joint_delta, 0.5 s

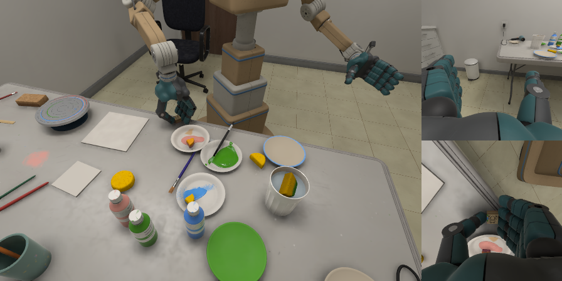R joints -15 51 97 -128 78 85, 292 -531 27, 2 3 -100, -10 99 3, 25, tips 0 -25 180, 43 26 184, 14 26 184, -14 26 184, -43 26 184. L joints 1 26 63 132 -49 -25, 558 318 99, 81 -58 -9, -58 -81 1, 156, tips 0 97 180, 43 -93 183, 14 -93 183, -14 -93 183, -43 -93 183. Torso joints 575. Camera 959 -724 589, -61 33 -72, 47 88 1

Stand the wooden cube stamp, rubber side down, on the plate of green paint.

R501501501500501501481t500516495i500493498m500494498r500494498l500493498
